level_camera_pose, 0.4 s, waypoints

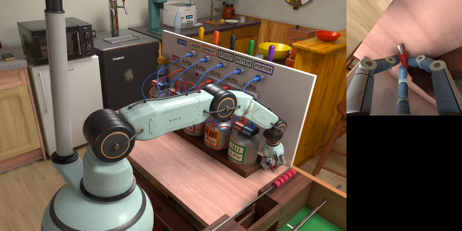R 470 829 1082, 18 97 18, -85 6 53, 13, tips 0 -17 145, 11 10 144, -12 4 143. Base. Camera 844, 1 47 88, 100 -3 0
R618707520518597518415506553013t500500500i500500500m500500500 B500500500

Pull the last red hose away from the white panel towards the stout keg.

R615708506516598510430504571000t500511494i488488492m513495493
